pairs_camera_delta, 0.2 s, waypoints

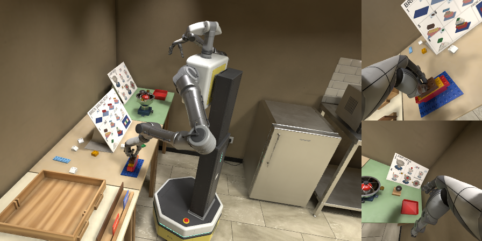R -40 -557 1995, -11 87 48, -87 -32 38, 104, tips 9 -10 133, 25 112 135, 7 113 135, -11 113 131. L -276 200 1361, -12 87 48, 98 17 -6, 2, tips 17 -41 133, 25 -59 134, 7 -60 134, -11 -44 70. Base. Camera 951, 11 -87 -48

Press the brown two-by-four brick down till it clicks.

R: position x=+1 y=+0 z=+0 rotation rx=+0.1 ry=+0.0 rz=+0.0 | L: position x=+0 y=+10 z=+6 rotation rx=+0.5 ry=-0.1 rz=-0.8 grip=-2 thumb thumb_x=+1 thumb_y=-12 thumb_z=-5 index index_x=-1 index_y=+6 index_z=-2 middle middle_x=-1 middle_y=+6 middle_z=-3 ring ring_x=+0 ring_y=+0 ring_z=-3 | base forward=+0 left=+0 turn_left=+0.0
